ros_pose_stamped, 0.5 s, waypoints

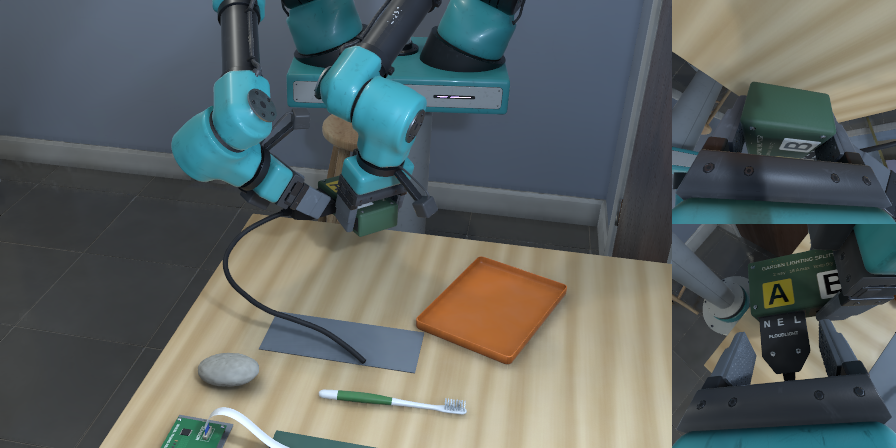R 721 -128 132, -45 64 -62, 81 58 1, 72. L 727 -31 109, -23 -17 -96, 58 -81 0, 70. Camera 1829 20 733, -86 -8 -51, -9 100 0
right_pose: {position: {x: 0.7209, y: -0.1281, z: 0.1317}, orientation: {x: -0.410, y: -0.801, z: -0.203, w: 0.385}}
right_gripper: {position: 0.0720}
left_pose: {position: {x: 0.7274, y: -0.0306, z: 0.1090}, orientation: {x: 0.942, y: 0.303, z: -0.139, w: 0.046}}
left_gripper: {position: 0.0699}

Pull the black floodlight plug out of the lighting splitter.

right_pose: {position: {x: 0.7180, y: -0.1233, z: 0.1201}, orientation: {x: -0.410, y: -0.802, z: -0.203, w: 0.385}}
left_pose: {position: {x: 0.7274, y: -0.0306, z: 0.1100}, orientation: {x: 0.942, y: 0.303, z: -0.140, w: 0.048}}
left_gripper: {position: 0.0601}
